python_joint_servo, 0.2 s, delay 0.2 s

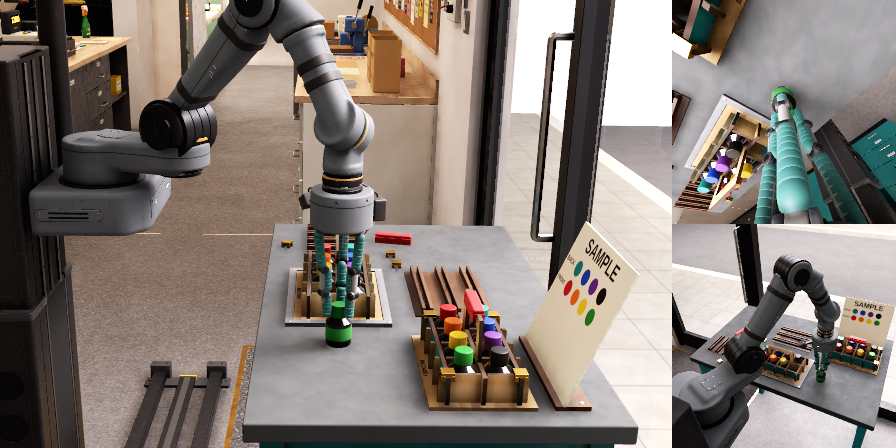R joints 19 13 33 118 -9 35 -31, 487 -221 67, -1 0 -100, -17 -99 0, 26. Torso joints 807. Base. Camera 442 -1533 620, 3 95 -30, 100 -2 2
arm.servo_j([0.326, 0.225, 0.568, 2.063, -0.154, 0.602, -0.533])
arm.gripper.move(0.026)
torso.move(0.807)
base.move(0.000, 0.000, 0.000)

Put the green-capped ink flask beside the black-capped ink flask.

arm.servo_j([0.326, 0.220, 0.523, 2.065, -0.166, 0.650, -0.541])
arm.gripper.move(0.021)
